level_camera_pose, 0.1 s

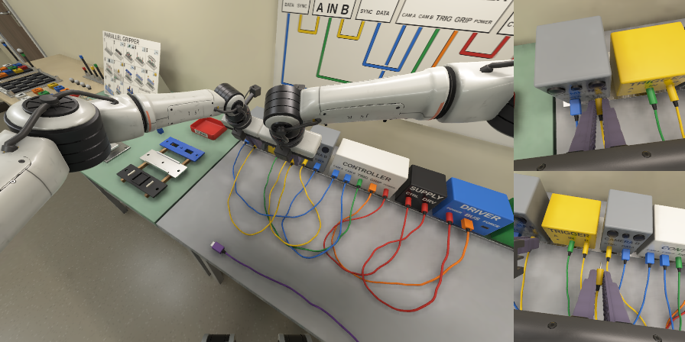R 108 390 398, 25 87 43, 86 0 -51, 12. L -2 450 543, 26 87 42, 86 0 -52, 11. Base. Head 0 48. Camera 500, 0 74 67, 100 0 0
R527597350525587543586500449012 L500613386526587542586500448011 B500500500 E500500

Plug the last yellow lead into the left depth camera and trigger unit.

R527598350525587543586500449000 L501613388526586543586500449000
